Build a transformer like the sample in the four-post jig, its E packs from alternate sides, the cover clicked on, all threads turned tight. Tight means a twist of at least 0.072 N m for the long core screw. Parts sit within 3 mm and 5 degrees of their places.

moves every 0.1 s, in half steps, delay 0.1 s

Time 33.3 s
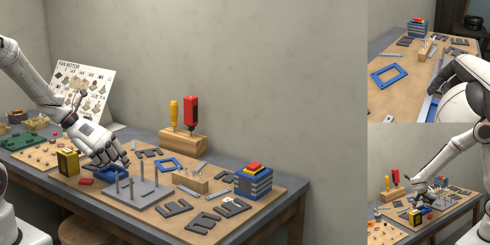C519 R439656611534586538574501433045t521521677i521611678m509564589r485561580l469559572e373538528

hold
Rt501516498i502483498
R498506499503500495500t501514498i502486498
R497514498505502492500t500513498i501487498
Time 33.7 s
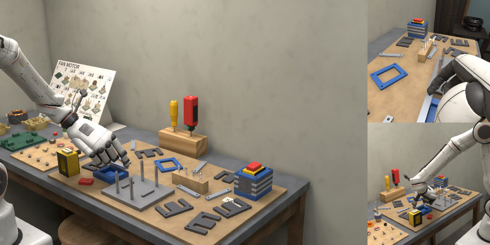C519 R439656611535586538574500433045t522521677i522611678m509564589r485561580l469559572e373538528

R497514498t500511499i500488499
R499508497i500489499
R501502498t501510499i501490499
hold
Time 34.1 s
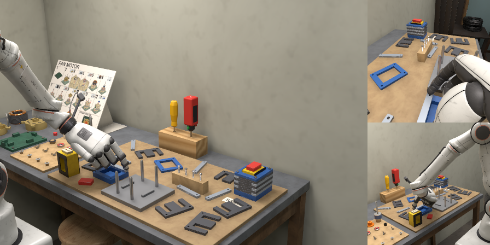C519 R439658611538584539573499432046t521521677i521611678m509564589r485561580l469559572e373538531

Ri501491499
hold
Rt500509499
hold
R501500498
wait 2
R501500498t500508499i500493499m500500501r500500501l500500501
Rt500503500i500498500m500498507r500500504l501499502
Rt500497500i500504500m500497511r501495508l501498506
Rt500495500i500506500m500500509r501495509l501498506
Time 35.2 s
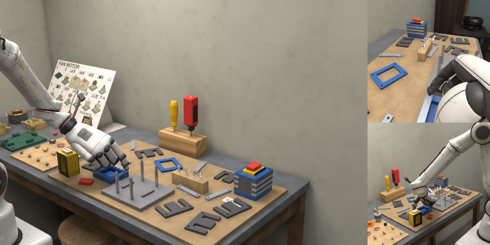C519 R439658611537584539573499432045t522521677i521611678m509563592r485561581l469559573e373538531

Rt499494500i500506500m500500509r500498509
Rt499495500l500500502
Rt499496500r500500503l500500502
Rr500500502l500500502
